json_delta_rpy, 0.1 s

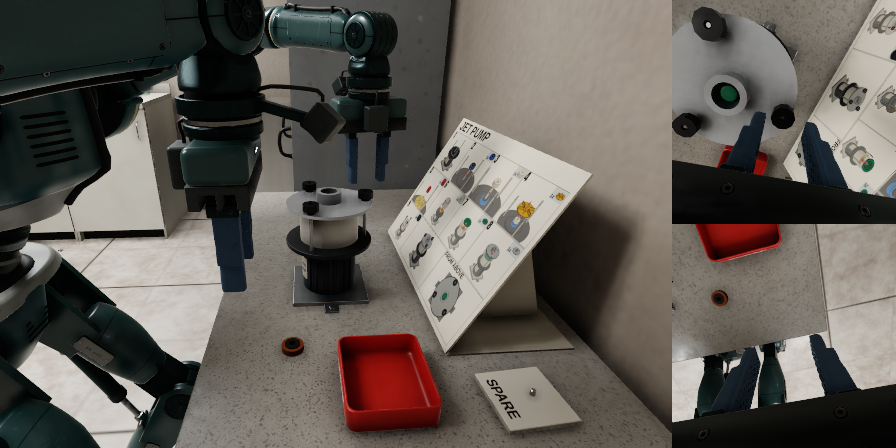R 392 -266 217, 0 1 -100, 1 -100 -1, 50. L 554 36 210, 0 0 -100, 98 21 0, 37. Base. Camera 462 -614 404, 6 92 -40, 100 -6 0

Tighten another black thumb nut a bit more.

{}
